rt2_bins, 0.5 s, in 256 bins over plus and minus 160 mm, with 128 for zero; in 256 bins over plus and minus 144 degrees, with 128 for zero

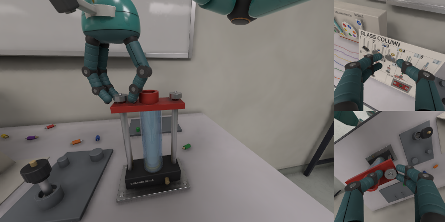R 395 -141 1009, 1 0 -100, 82 57 1, 28, tips 0 -23 145, 12 22 147, -12 22 147. L 588 285 1102, 83 -15 -53, -18 -98 0, 31, tips 0 25 145, 12 -24 147, -12 -23 146. Base. Head -42 21. Camera 177 -62 1057, 70 -62 -36, -67 -75 0

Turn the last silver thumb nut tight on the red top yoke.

0 128 128 128 128 128 128 220 128 128 128 128 123 128 128 129 128 128 128 128 128 128 128 192 128 128 128 128 128 128 128 128 128 128 128 128 128 128
